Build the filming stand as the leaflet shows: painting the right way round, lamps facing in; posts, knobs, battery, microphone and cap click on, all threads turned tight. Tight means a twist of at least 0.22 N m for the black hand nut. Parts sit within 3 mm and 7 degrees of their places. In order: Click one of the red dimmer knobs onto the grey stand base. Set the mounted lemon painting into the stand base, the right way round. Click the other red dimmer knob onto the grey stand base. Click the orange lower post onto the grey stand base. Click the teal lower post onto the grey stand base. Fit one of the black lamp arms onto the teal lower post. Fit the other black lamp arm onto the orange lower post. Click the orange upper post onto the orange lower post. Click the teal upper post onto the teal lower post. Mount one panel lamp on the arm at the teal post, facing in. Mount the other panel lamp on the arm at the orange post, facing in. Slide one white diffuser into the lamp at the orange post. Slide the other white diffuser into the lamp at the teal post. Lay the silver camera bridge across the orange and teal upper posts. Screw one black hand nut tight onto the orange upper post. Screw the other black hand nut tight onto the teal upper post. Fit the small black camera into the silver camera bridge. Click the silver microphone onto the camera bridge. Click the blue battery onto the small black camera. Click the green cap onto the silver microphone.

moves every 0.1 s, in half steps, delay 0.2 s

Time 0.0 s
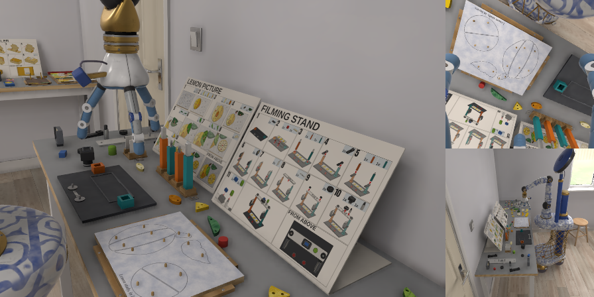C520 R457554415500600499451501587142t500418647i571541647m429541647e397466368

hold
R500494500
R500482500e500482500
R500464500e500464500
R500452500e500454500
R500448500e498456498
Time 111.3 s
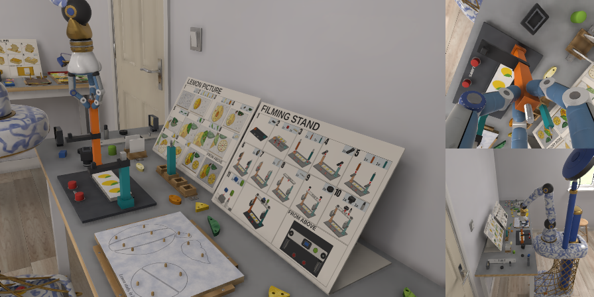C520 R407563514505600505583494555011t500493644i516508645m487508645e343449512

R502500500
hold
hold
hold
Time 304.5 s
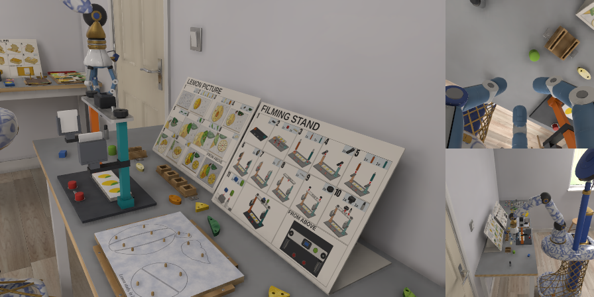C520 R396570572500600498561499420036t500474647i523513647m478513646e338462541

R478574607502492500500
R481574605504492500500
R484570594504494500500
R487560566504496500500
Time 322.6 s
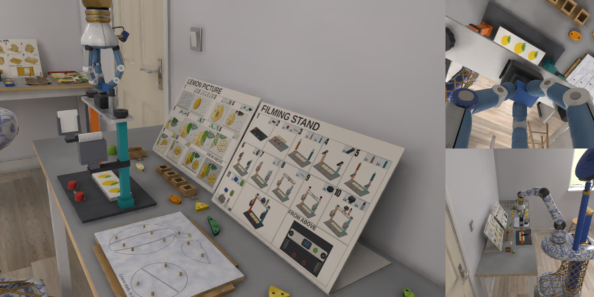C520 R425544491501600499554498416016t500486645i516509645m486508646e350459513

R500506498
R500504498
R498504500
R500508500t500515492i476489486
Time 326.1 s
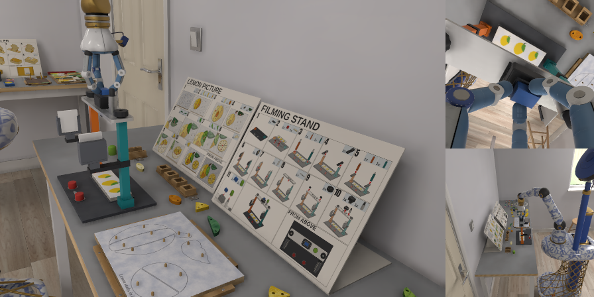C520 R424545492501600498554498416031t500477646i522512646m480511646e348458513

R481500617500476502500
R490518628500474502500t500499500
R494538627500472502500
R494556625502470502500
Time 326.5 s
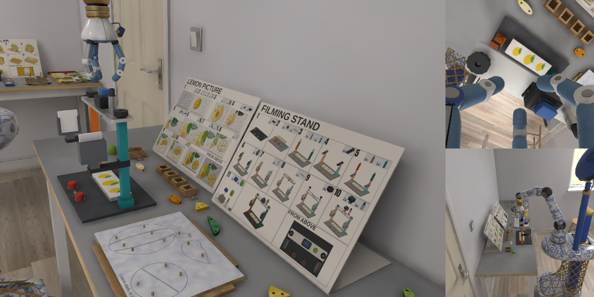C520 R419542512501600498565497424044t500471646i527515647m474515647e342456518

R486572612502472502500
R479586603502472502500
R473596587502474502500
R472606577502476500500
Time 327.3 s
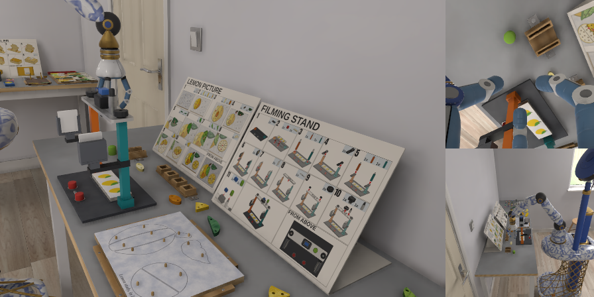C520 R410578553499600499590500455044t500470646i526515647m474515647e352467536

R480588534502484500500
R490564519502490500500
R497532506
hold
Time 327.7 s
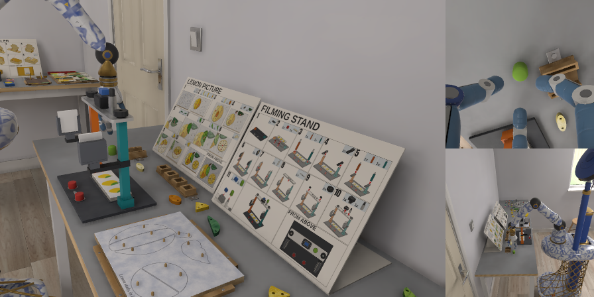C520 R405598563499600499595501468044t500470646i526515647m474515647e358476543

hold
hold
R503524492500500498500
R504548485
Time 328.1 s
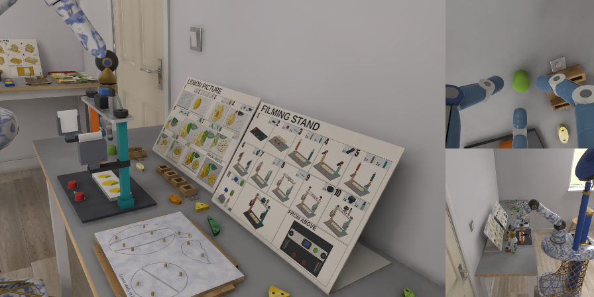C520 R405601563499600500595501468044t500470646i526515647m474515647e359476543

R505558487500500498500
R503552492
R500532496
hold
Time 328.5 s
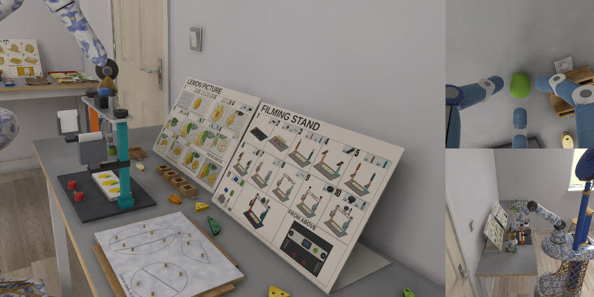C520 R406610561500600500595500469044t500470646i526515647m474515647e364482545

hold
hold
R500500500t500502500i497499500m502498500
Rt500508500i492496500m507495500
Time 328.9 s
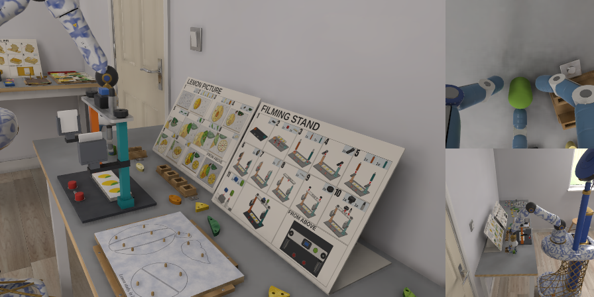C520 R406613561500600500595500468044t500470646i526515647m474515647e365483545

Rt500507501i495497500m505497500
Rt500505498i493496497m507496497
Rt500501500i498499500m502499500
Rt500504500i496498500m504498500
Rt500502501i498499501m502499501
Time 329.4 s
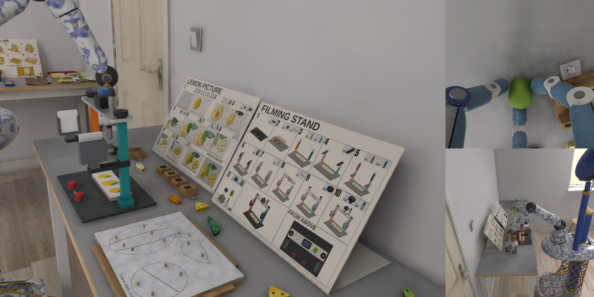C520 R406613561500600500595500468029t500477646i519511646m481511646e365483545

Rt500504500i497498500m503498500
Rt500505497i492495496m507496496
Rt500511494i485491491m515491491
R500496500500502500500t500515492i480489488m519489488
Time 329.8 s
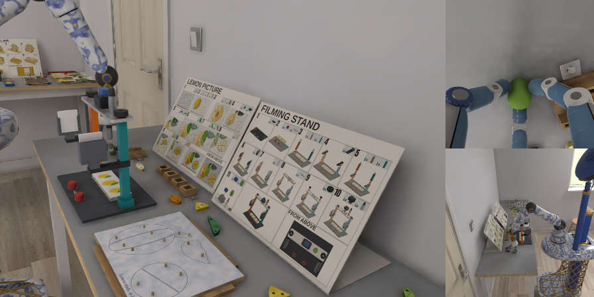C520 R406613561500600500595500468025t500480647i517510647m482510646e365483545

R504476496500508500500
R507452489500518500500m519489489
R514420478500532500500
R521398470500544500500
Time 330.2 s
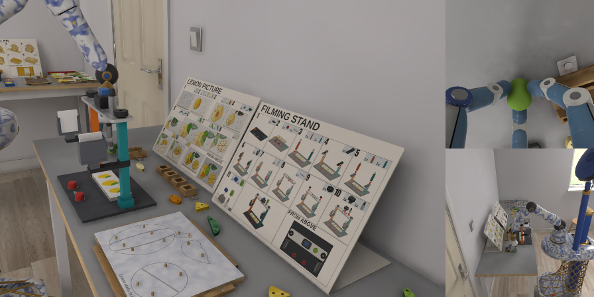C520 R407608560500600500593500462022t500481645i516509645m483509645e362480544

R526384465500552500500
R528378461500556500500
R527380457500556500500
R529382453500556502500
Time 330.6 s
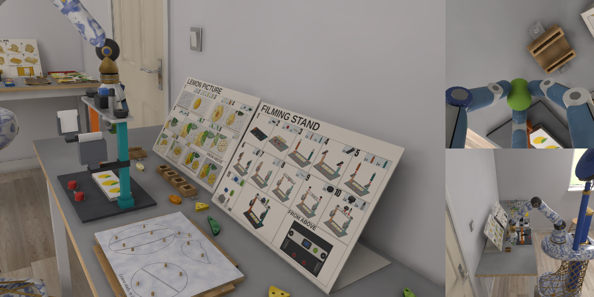C520 R412585552501600500573500432022t500481645i516509645m483509645e353469538

R530386444498554502500
R531390436498554502500
R530402422498552500500
R530412408498550500500
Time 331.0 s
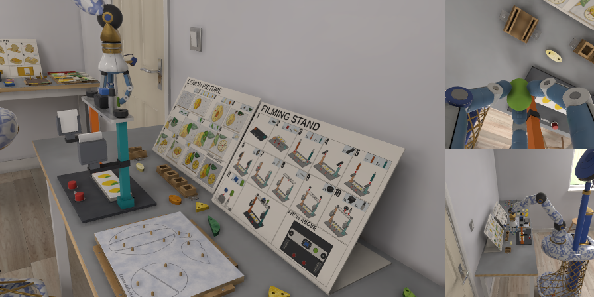C520 R418561541500600500541500409022t500481645i516509645m483509645e347462532

R529426396500546500500
R528438388500544500500
R527444382500544500500
R527450380498542502500
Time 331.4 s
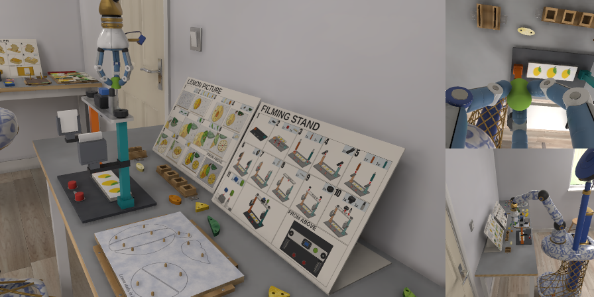C520 R424545520501600500507500400022t500481645i516509645m483509645e347459525

R525456379498540500500
R525464379500540500500
R523474379500540500500
R522488387500538500500
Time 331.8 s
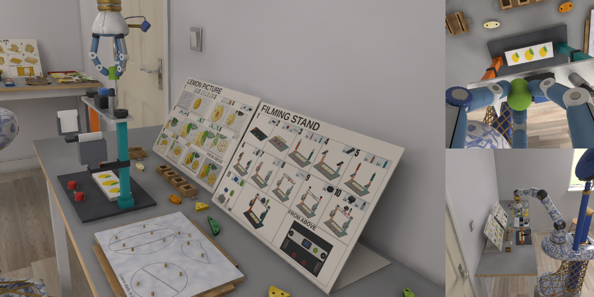C520 R430535495500600500477500403022t500481645i516509645m483509645e354462518

R517502414500530500500
R508512447498520498500
R504510477
hold
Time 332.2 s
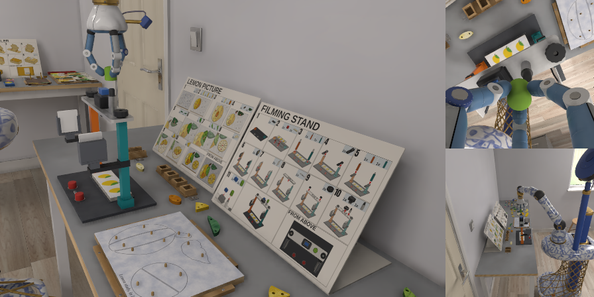C520 R434534476500600501456501410022t500481645i516509645m483509645e362466512

R500500500500500500500
hold
hold
hold
R502504500
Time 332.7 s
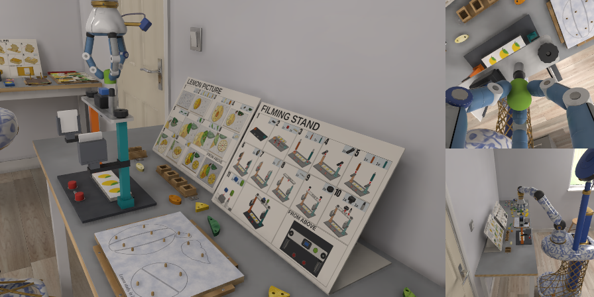C520 R434535475500600500455500411022t500481645i516509645m483509645e362467511

R504508500
R504510502
R502510502498500502500
R500510500
R500508500
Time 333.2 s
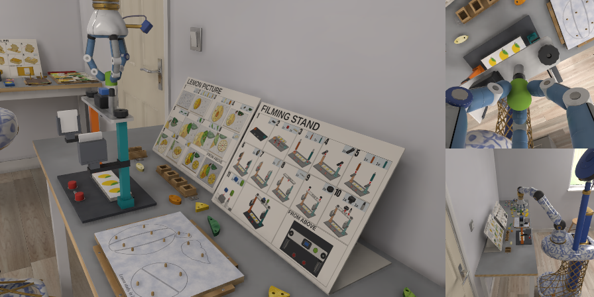C520 R435537475500600500455500411022t500481645i516509645m483509645e363468512

R500506500
R500504500
R500504500
R500504500
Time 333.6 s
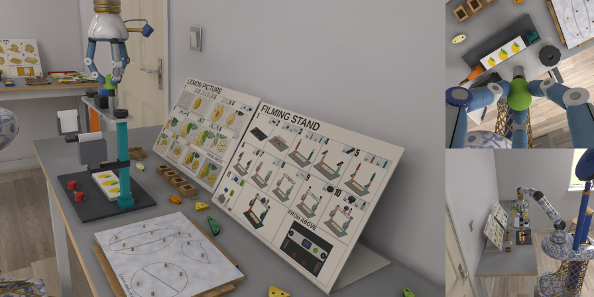C520 R435538475499600500455499411022t500481645i516509645m483509645e364468512

R500506500
R500510500
R500510500
R500510500
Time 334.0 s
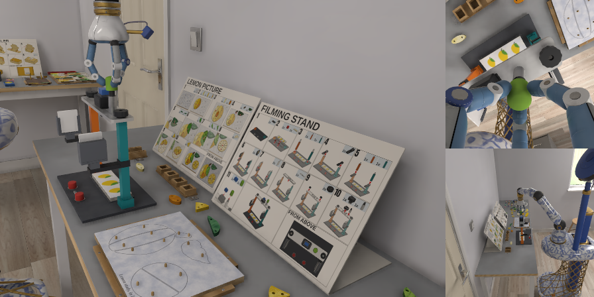C520 R435540475499600499455499411022t500481645i516509645m483509645e364468512

R500510500
R500510500
R500510500i480490489m518488490
R500510500
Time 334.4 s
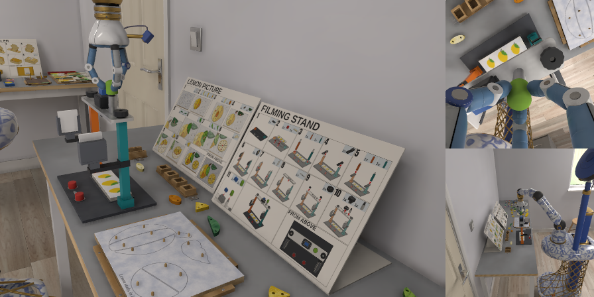C520 R435542475499600500455499411022t500481645i516509645m483509645e364469512

R500500500
R500498500
hold
hold
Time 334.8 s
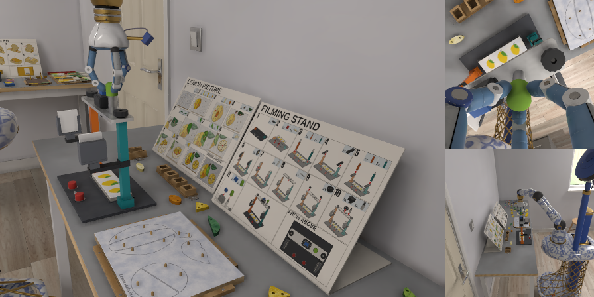C520 R435543475499600500455499411022t500481645i515509645m483509645e364469512

hold
hold
hold
R500506500
R500510500
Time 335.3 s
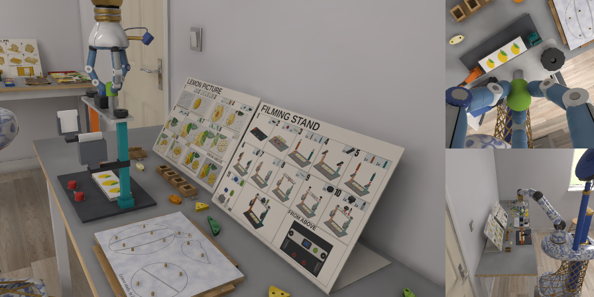C520 R435543475499600500455499411022t500481645i515509645m483509645e364469512

R500514500
R500516500
R500516500i482490490m520489489
R500516500
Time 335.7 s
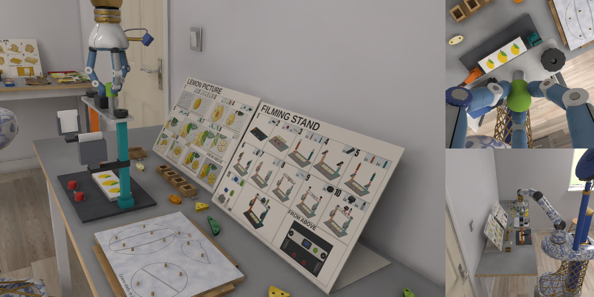C520 R435543475500600500455499411021t500481645i515509645m483509645e364469512

R500518500
R500518500
R500518500
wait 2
R502504500t500507497i490494495m511494495
R500504500t500501500i499499500m501499500
Rt500499500i501500500m499500500
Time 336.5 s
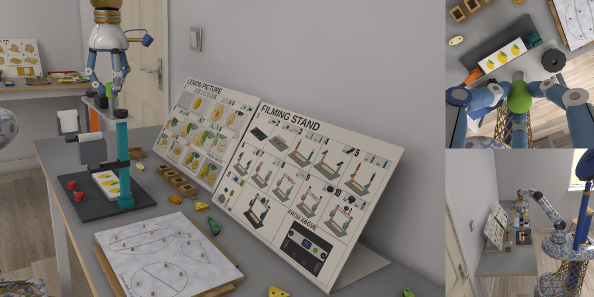C520 R435544475500600500455500411021t500482644i515509645m483509645e364469512

Rt500499500i501501500m499501500
Rt500498500i501501500m499501500
R500500500t500498500i502501500m498501500
R500482500t500497500i502501500
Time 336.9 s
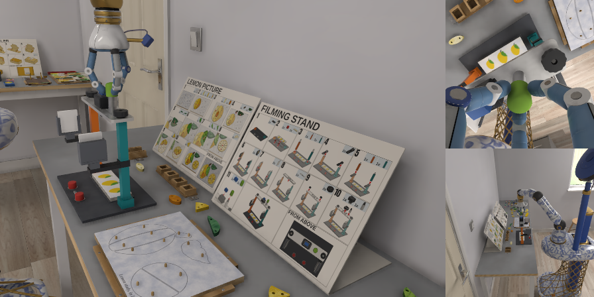C520 R435544475499600500455499411025t500479645i517510645m481510646e364469512

R498462500t500499500
R482450504t500499500i503502500m498501500
R463450510t500498501i504502501m498502501
R432458518t500497501m498502501
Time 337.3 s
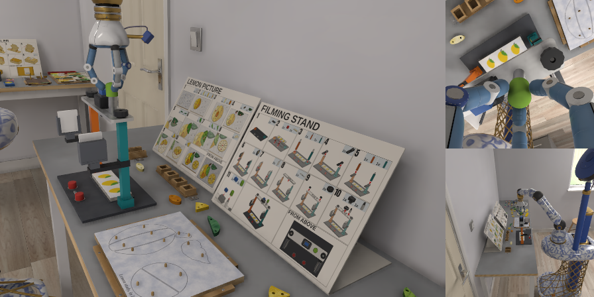C520 R434539476499600499455499411029t500477645i519511645m480511646e362467512

R408466522m498502501
R396476523502500502500t500498501i502501500
R398484523i501501500
R420490519
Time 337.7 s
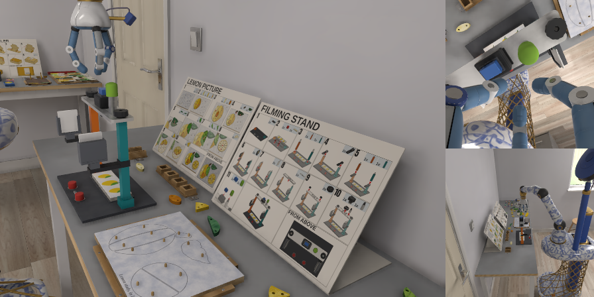C520 R419531479500600500455500411035t500474646i522513646m478513647e343456513

R445492514
R473496507
hold
R498500500
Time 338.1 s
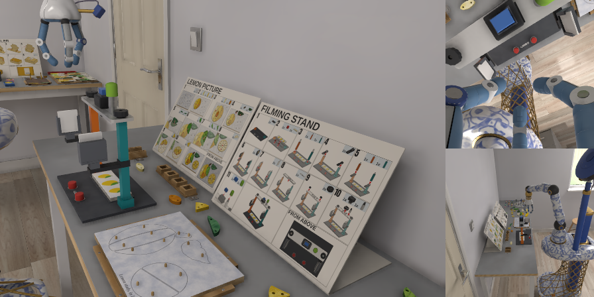C520 R404529482500600500455500411037t500473647i523513646m477513647e329450508

hold
hold
hold
hold
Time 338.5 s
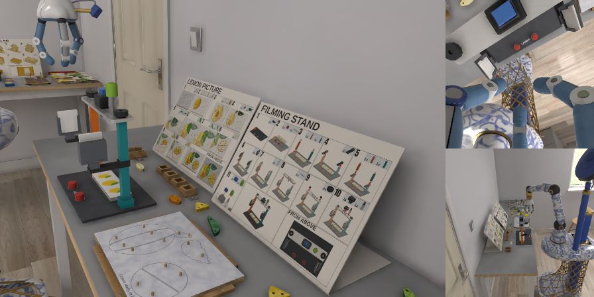C520 R403529483499600500455500411037t500473647i523513646m477513647e329450508

hold
hold
hold
hold
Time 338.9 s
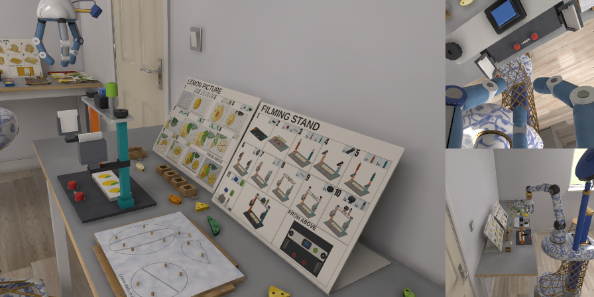C520 R403529482499600500455500411037t500473647i523513646m477513647e329450508

hold
hold
hold
hold
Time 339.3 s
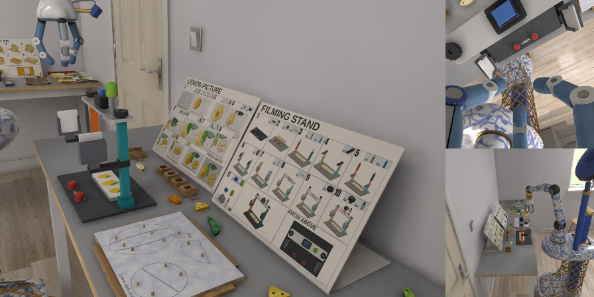C520 R403529483499600500455500411037t500473647i523513646m477513647e329450508

done
